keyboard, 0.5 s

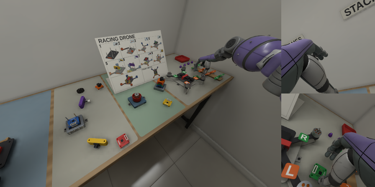R 403 330 573, 0 100 3, -31 -3 95, 50, tips 15 14 125, 23 79 125, 7 79 126, -10 40 66. L -436 10 220, -27 88 40, 69 47 -55, 96, tips 15 12 123, 21 -106 124, 4 -106 125, -13 -107 122. Base. Head -18 43. Camera 381, 0 68 73, 100 0 0

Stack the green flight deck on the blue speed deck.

R> f32 x1
